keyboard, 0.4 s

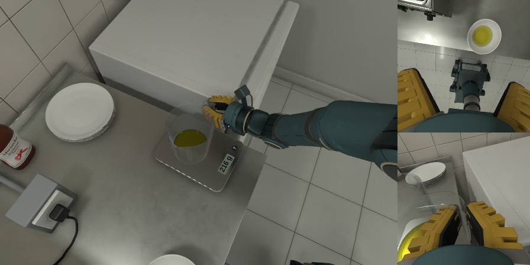R 38 617 388, -79 31 52, 55 1 83, 7. L -66 359 -137, 0 100 0, 44 0 90, 87. Camera 1531, 1 89 45, 100 -1 0

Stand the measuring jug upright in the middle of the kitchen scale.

R> z11
